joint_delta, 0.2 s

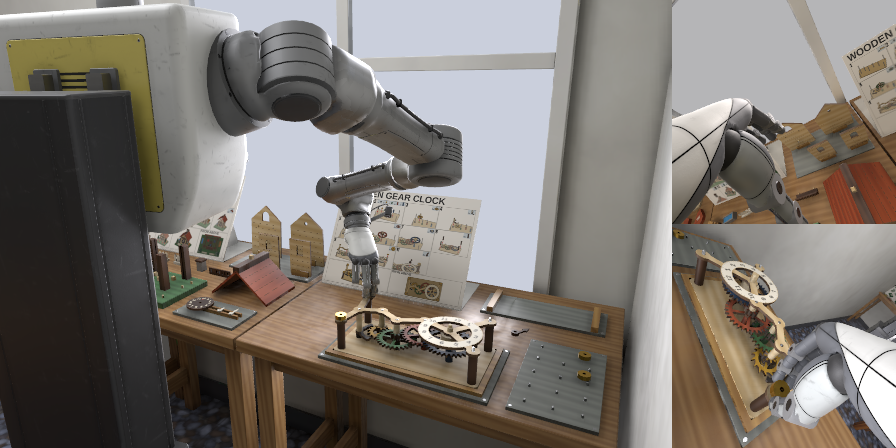R joints 58 35 -80 84 90 -101 -143, 540 -209 96, 0 -1 -100, -91 -41 0, 16, tips 16 33 134, 25 65 135, 6 67 135, -11 44 68. L joints 80 66 -88 123 47 -66 88, 649 203 369, 0 0 -100, -100 0 0, 104, tips 9 10 133, 25 -112 135, 6 -113 135, -11 -113 131. Torso joints 911. Base. Camera -565 -525 607, 90 32 -29, 33 -94 -2

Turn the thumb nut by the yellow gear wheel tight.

R482520546471567546623486t501512496i499493498m500493497r500500497 L500499500500499499501500 B500500500
